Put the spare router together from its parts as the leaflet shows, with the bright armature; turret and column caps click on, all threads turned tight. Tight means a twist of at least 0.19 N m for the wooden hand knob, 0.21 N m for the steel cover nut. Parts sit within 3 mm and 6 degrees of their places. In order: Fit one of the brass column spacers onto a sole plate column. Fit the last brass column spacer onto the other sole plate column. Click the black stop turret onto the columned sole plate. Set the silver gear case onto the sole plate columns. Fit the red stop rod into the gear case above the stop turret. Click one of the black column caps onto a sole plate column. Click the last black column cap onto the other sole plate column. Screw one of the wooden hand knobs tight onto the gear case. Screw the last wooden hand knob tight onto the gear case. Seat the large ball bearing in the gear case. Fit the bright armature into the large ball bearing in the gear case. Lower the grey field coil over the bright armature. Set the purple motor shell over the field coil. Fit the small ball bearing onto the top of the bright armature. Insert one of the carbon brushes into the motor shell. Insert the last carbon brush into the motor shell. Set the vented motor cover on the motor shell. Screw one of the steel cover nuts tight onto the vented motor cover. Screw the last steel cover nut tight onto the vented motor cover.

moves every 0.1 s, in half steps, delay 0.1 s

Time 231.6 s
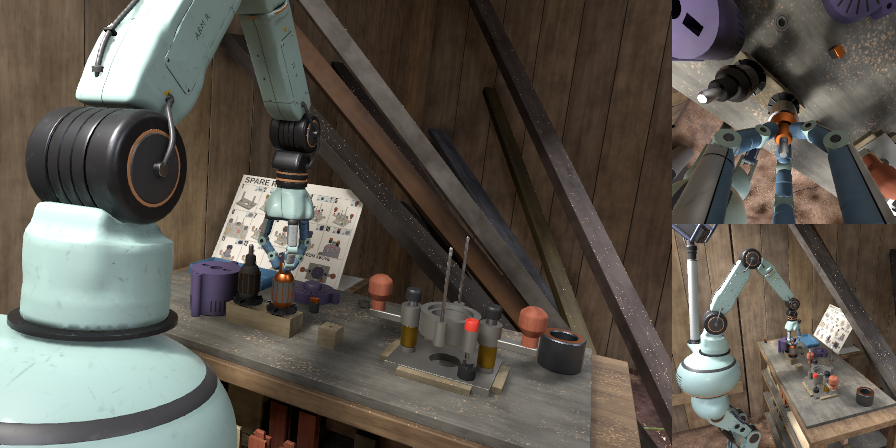C510 R481566495499600499597500475014t500484646i513508647m487508646e459437443

Rt500513494
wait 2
R500488500
R500474500
R500452500t500515493i482488489m516491490
R500430500t500516491i480487487m518489488
R500416500t500518490i478486485m520488486
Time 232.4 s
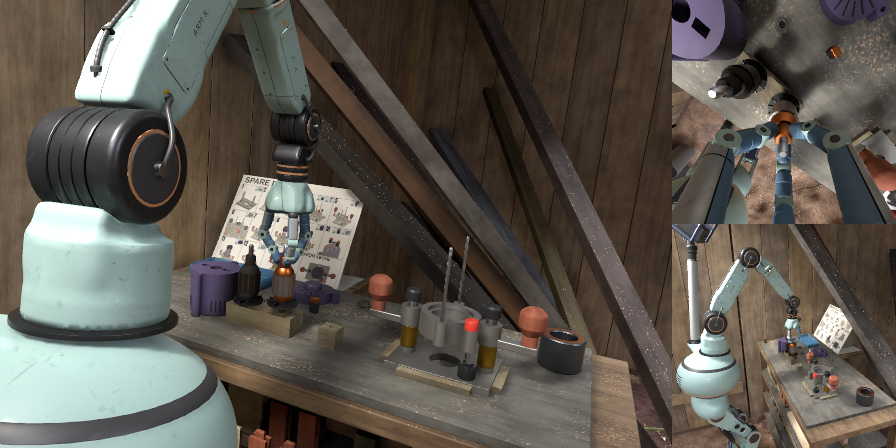C510 R481561495499600499597501475014t500484647i513508647m486508646e457435440

R503410499499502502500t500519490i478485484m521488486
R512408495499504502500
R525410490
R548422482500502500500
R569436474498504499500
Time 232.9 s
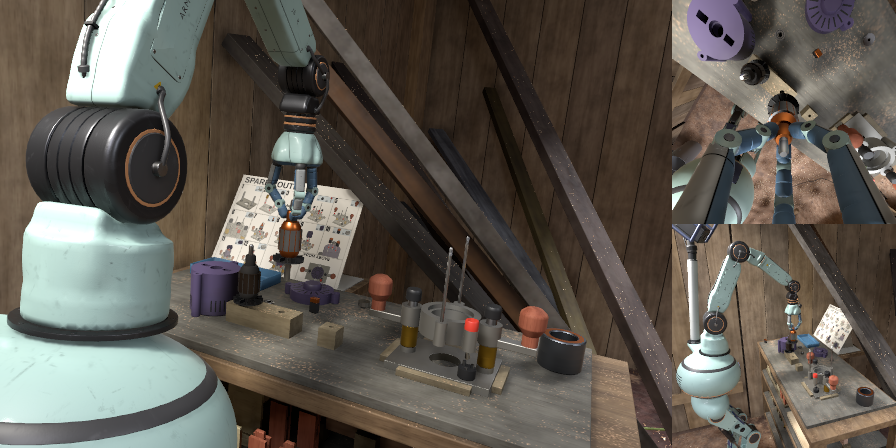C510 R484538494499600500596501473014t500485646i512508647m487508646e454428428

R586456467
R597472464501502498500
R600484461501502498500
R600488461499504497500
R601492464
